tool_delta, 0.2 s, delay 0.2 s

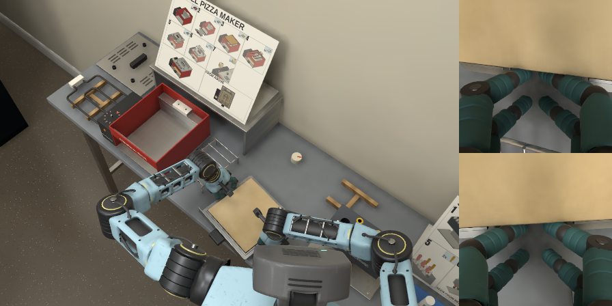R 149 1351 547, 6 98 17, 76 -16 63, 14, tips 19 -15 131, 19 15 131, -19 15 131, -19 -14 131. L -2 1351 733, 33 93 14, -72 35 -60, 5, tips 19 11 131, 19 -11 131, -19 -11 132, -19 11 131. Base. Camera 2237, 0 84 54, 100 -1 0

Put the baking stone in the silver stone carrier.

R491500499500501500501t501500500i500500500m500500500r500500500 L491501501500501500499t501501501i500500499m500500500r500500501
